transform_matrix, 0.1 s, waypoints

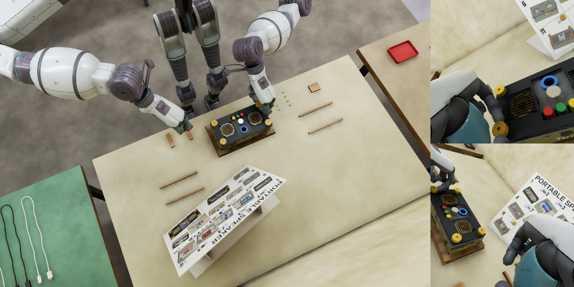R 438 -238 192, -1 0 -100, 83 55 0, 15, tips 24 34 133, 26 83 135, 9 55 92. L 453 102 75, 2 2 -100, -97 -25 -2, 8, tips 23 -37 133, 29 -77 136, 9 -55 90. Base. Camera 861 -262 1185, -29 12 -95, 41 91 -1
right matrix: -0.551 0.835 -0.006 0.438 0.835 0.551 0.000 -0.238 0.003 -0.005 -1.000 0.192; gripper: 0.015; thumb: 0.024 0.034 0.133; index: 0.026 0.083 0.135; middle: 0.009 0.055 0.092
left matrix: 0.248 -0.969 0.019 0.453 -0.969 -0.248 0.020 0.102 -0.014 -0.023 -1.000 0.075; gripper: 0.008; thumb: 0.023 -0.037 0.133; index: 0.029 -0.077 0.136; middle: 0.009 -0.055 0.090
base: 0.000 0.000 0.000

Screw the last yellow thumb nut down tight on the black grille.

right matrix: -0.551 0.835 -0.005 0.439 0.835 0.551 0.000 -0.237 0.003 -0.005 -1.000 0.193; thumb: 0.024 0.033 0.133; index: 0.027 0.084 0.135; middle: 0.009 0.054 0.092
left matrix: 0.248 -0.969 0.019 0.453 -0.969 -0.248 0.019 0.102 -0.014 -0.023 -1.000 0.076; gripper: 0.000; thumb: 0.014 -0.046 0.132; index: 0.037 -0.068 0.134
